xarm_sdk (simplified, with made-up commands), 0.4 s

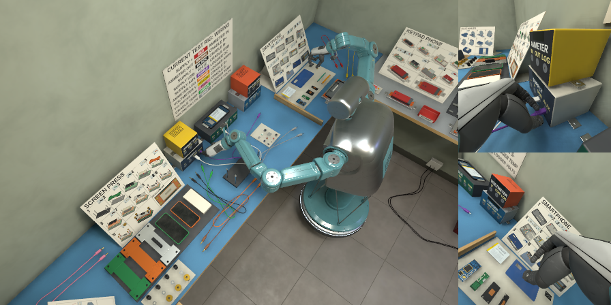R 470 -309 221, 0 4 -100, 100 -7 0, 11, tips 15 28 124, 15 65 125, 6 44 75. L 761 409 55, 63 -12 -77, -18 -98 0, 4, tips 12 -35 123, 16 -63 126, 6 -45 63. Base. Camera 186 1122 1474, 27 -46 -85, -86 -50 -1
right.set_servo_cartesian([469.6, -309.2, 220.8, -179.8, -2.2, 86.1])
right.set_gripper_position(96)
right.move_thumb(15.2, 28.4, 124.1)
right.move_index(15.3, 64.9, 125.3)
right.move_middle(6.2, 43.8, 74.6)
left.set_servo_cartesian([760.7, 409.4, 54.5, 179.8, -39.9, -10.3])
left.set_gripper_position(36)
left.move_thumb(12.3, -35.3, 123.3)
left.move_index(16.4, -63.3, 125.8)
left.move_middle(6.4, -45.4, 63.0)
base.move(0.0, 0.0, 0.0)

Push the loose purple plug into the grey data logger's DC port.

right.set_servo_cartesian([469.3, -309.1, 220.6, -179.8, -2.2, 86.1])
right.set_gripper_position(101)
right.move_thumb(14.8, 27.7, 124.2)
right.move_index(14.4, 65.1, 125.6)
right.move_middle(6.2, 43.7, 74.6)
left.set_servo_cartesian([722.0, 323.4, 62.7, 179.8, -40.0, -30.0])
left.set_gripper_position(99)
left.move_thumb(15.2, -28.7, 124.0)
left.move_index(15.2, -65.2, 125.6)
left.move_middle(6.4, -43.9, 69.9)
base.move(0.0, 0.1, 0.0)
